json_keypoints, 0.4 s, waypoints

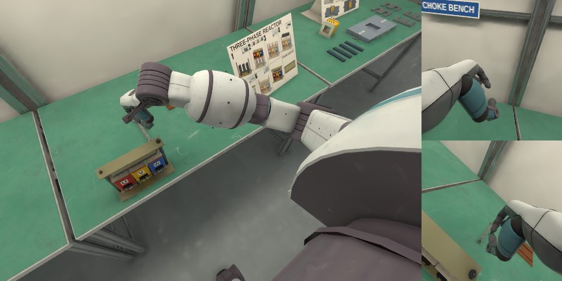R 626 -106 940, 1 -1 -100, 97 25 0, 0, tips 24 43 133, 28 72 136, 9 55 79. L 758 480 1145, 52 -52 -67, -84 -43 -32, 18, tips 24 -31 134, 25 -86 135, 8 -54 93. Base. Camera 128 -41 1500, 45 -32 -83, -58 -82 0
{"right": {"points": [625.7, -104.8, 1060.0, 616.7, -108.2, 939.9, 636.1, -103.2, 940.0], "thumb": [24.3, 42.9, 133.4], "index": [27.6, 71.6, 135.6], "middle": [9.0, 54.9, 79.2]}, "left": {"points": [695.0, 542.9, 1225.6, 741.8, 471.9, 1138.8, 773.8, 488.4, 1150.8], "thumb": [24.0, -31.4, 133.6], "index": [25.3, -85.5, 134.7], "middle": [8.4, -54.0, 92.8]}, "base": [0.0, 0.0, 0.000]}

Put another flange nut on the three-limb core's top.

{"right": {"points": [588.4, -21.6, 1079.2, 580.8, -27.9, 959.2, 595.6, -14.5, 959.2], "thumb": [24.8, 47.9, 130.7], "index": [28.4, 66.4, 133.1], "middle": [9.0, 54.9, 79.1]}, "left": {"points": [695.1, 543.0, 1225.3, 741.5, 472.0, 1138.3, 774.0, 488.7, 1150.5], "thumb": [24.0, -30.7, 133.5], "index": [25.0, -85.6, 134.7], "middle": [8.4, -54.0, 92.9]}, "base": [-0.1, 0.0, 0.000]}
